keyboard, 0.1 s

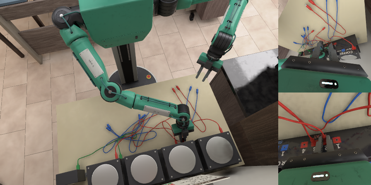R 205 1047 162, 11 86 -49, 97 0 23, 11. L 290 838 449, -28 86 -42, 84 1 -54, 26. Base. Camera 1098, -4 91 40, 100 4 0

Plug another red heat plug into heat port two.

R> d1 s3 x11
